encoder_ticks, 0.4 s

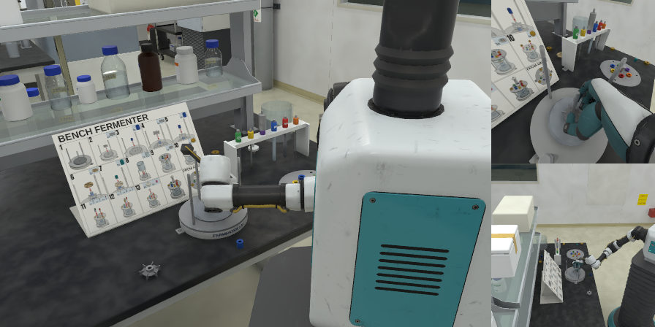R joints -7 41 95 -6 -83 130, 374 -583 76, 45 -19 -87, -38 -92 0, 14, tips 18 27 106, 17 68 108, 6 44 74, -10 40 65, -21 39 59. Torso joints 448. Base. Camera 65 394 710, 18 -87 -46, -98 -18 -4
1964,2509,3131,1979,1106,3531,14,18,27,106,17,68,108,6,44,74,-10,40,65,-21,39,59,448,0,0,2048

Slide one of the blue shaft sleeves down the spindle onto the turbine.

1904,2666,3291,2116,992,3600,14,17,26,107,17,68,108,6,44,74,-10,40,66,-21,39,59,448,0,0,2048
